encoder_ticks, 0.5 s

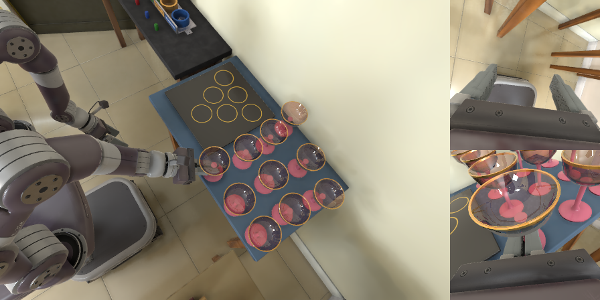R joints -16 5 46 109 54 -51 162, 512 -207 841, 80 -43 -43, -48 -88 -1, 9. L joints 14 9 73 111 -40 -41 -149, 304 154 628, 40 -33 -85, 6 -92 39, 94. Torso joints 524. Base. Camera 367 -372 1515, 28 27 -92, 82 -56 9
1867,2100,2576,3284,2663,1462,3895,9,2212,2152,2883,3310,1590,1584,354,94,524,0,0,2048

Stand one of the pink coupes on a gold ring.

1809,2058,2504,3311,2761,1500,3781,6,2212,2152,2883,3310,1590,1584,354,94,524,0,0,2048
